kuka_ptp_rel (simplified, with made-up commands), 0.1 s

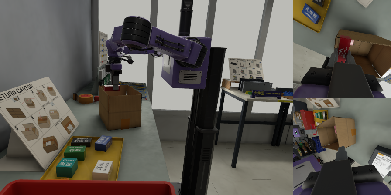R joints 107 90 73 113 -22 -87 27, 422 -285 269, 0 71 -71, 26 -68 -68, 0. L joints 106 35 78 116 -49 -99 126, 407 71 231, -1 1 -100, 29 -96 -1, 27. Torso joints 824. Base. Camera 336 1055 438, -10 -96 -25, -100 8 5

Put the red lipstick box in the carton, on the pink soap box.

R: PTP_REL {A1 -0.02, A2 -0.05, A3 -0.03, A4 0.12, A5 -0.15, A6 0.17, A7 0.03}
L: PTP_REL {A1 -0.13, A2 -0.88, A3 0.11, A4 -0.55, A5 -0.02, A6 0.11, A7 0.28}
L: GRIP(18.2)
